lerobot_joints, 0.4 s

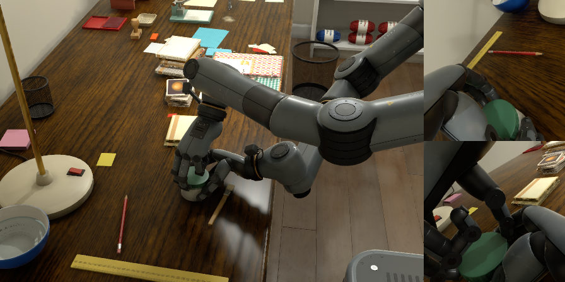R joints 51 -1 -75 58 -18 -76 170, 658 148 773, 74 44 -52, 51 -86 1, 57, tips 14 1 124, 26 73 124, 6 74 124, -14 43 57. L joints 73 35 -66 63 -135 100 -73, 660 157 805, -1 0 -100, -36 -93 0, 58, tips 20 -7 124, 27 -81 125, 6 -83 124, -13 -41 58. Torso joints 550. Camera 460 1013 1544, 14 -79 -59, -99 -17 -1
{"right_j1.pos": 50.8, "right_j2.pos": -1.4, "right_j3.pos": -74.6, "right_j4.pos": 57.9, "right_j5.pos": -18.5, "right_j6.pos": -75.5, "right_j7.pos": 169.8, "right_grip.pos": 59, "right_thumb_x.pos": 13.8, "right_thumb_y.pos": 0.7, "right_thumb_z.pos": 124.2, "right_index_x.pos": 26.0, "right_index_y.pos": 73.5, "right_index_z.pos": 123.9, "right_middle_x.pos": 5.6, "right_middle_y.pos": 74.2, "right_middle_z.pos": 123.7, "right_ring_x.pos": -13.6, "right_ring_y.pos": 43.2, "right_ring_z.pos": 56.7, "left_j1.pos": 72.6, "left_j2.pos": 35.1, "left_j3.pos": -65.6, "left_j4.pos": 63.2, "left_j5.pos": -135.4, "left_j6.pos": 99.6, "left_j7.pos": -73.1, "left_grip.pos": 61, "left_thumb_x.pos": 19.5, "left_thumb_y.pos": -7.2, "left_thumb_z.pos": 124.0, "left_index_x.pos": 26.6, "left_index_y.pos": -80.8, "left_index_z.pos": 124.7, "left_middle_x.pos": 5.6, "left_middle_y.pos": -83.5, "left_middle_z.pos": 124.4, "left_ring_x.pos": -13.4, "left_ring_y.pos": -41.4, "left_ring_z.pos": 57.5, "t1.pos": 549.7}

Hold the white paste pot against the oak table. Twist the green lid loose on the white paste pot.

{"right_j1.pos": 51.0, "right_j2.pos": -1.6, "right_j3.pos": -74.6, "right_j4.pos": 57.0, "right_j5.pos": -18.3, "right_j6.pos": -75.3, "right_j7.pos": 170.0, "right_grip.pos": 43, "right_thumb_x.pos": 18.1, "right_thumb_y.pos": 37.2, "right_thumb_z.pos": 122.3, "right_index_x.pos": 25.0, "right_index_y.pos": 58.4, "right_index_z.pos": 120.5, "right_middle_x.pos": 5.6, "right_middle_y.pos": 60.8, "right_middle_z.pos": 119.9, "right_ring_x.pos": -13.5, "right_ring_y.pos": 42.8, "right_ring_z.pos": 56.6, "left_j1.pos": 72.7, "left_j2.pos": 34.8, "left_j3.pos": -65.6, "left_j4.pos": 62.8, "left_j5.pos": -135.4, "left_j6.pos": 99.9, "left_j7.pos": -72.8, "left_grip.pos": 63, "left_thumb_x.pos": 19.5, "left_thumb_y.pos": -6.1, "left_thumb_z.pos": 123.9, "left_index_x.pos": 26.6, "left_index_y.pos": -81.8, "left_index_z.pos": 124.6, "left_middle_x.pos": 5.6, "left_middle_y.pos": -84.6, "left_middle_z.pos": 124.5, "left_ring_x.pos": -13.2, "left_ring_y.pos": -41.2, "left_ring_z.pos": 57.6, "t1.pos": 549.6}
